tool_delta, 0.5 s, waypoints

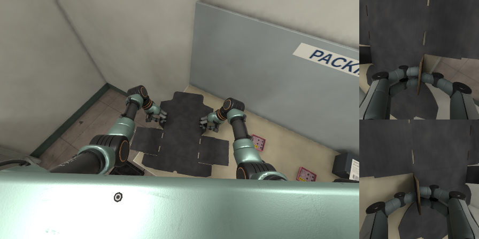R 138 785 364, -43 90 0, -89 -42 18, 0, tips 0 -12 130, 12 4 130, -12 4 131. L -100 783 403, 40 91 -13, -90 42 12, 0, tips 0 11 129, 12 -5 130, -12 -5 130. Base. Head 2 62. Camera 1629, 0 88 47, 100 0 0

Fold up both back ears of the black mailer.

R473516505501506485501t500509494i500494496m500493496 L507511496502493485500t500492495i500506496m500508495 B500500500
